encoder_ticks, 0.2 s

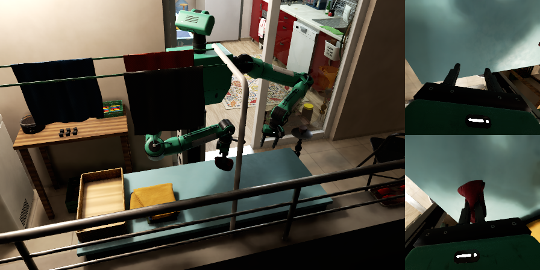R joints 53 15 -82 112 56 -101 30, 397 32 943, 0 -1 -100, 87 -49 0, 10. L joints 34 70 -55 129 73 -81 34, 386 300 971, -6 -16 -99, -33 -93 17, 59. Torso joints 772. Base. Camera 1570 -499 2013, -77 27 -58, 32 95 1
2651,2218,1115,3321,2680,902,2395,10,2440,2842,1417,3515,2880,1127,2434,59,772,0,0,2048

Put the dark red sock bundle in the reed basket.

2650,2258,1120,3352,2685,905,2381,5,2440,2841,1417,3515,2880,1126,2435,59,772,0,0,2048
